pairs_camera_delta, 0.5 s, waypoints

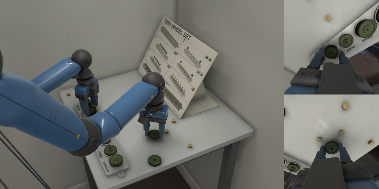R 46 143 1104, 4 81 59, 96 12 -24, 44. L -212 51 1218, 4 81 59, -42 55 -72, 55. Base. Camera 1596, -4 -81 -59

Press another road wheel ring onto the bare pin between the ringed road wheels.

R: position x=-75 y=-30 z=-31 rotation rx=-0.2 ry=-0.1 rz=+0.1 grip=-10 | L: position x=+42 y=-23 z=-12 rotation rx=+0.2 ry=+0.1 rz=-0.1 grip=+5 | base forward=+0 left=+0 turn_left=+0.0
